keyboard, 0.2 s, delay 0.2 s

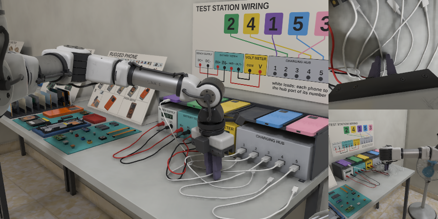R 127 391 756, 8 100 6, 59 0 -81, 16. Camera 407, 0 27 96, 100 1 0

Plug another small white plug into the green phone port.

> x16
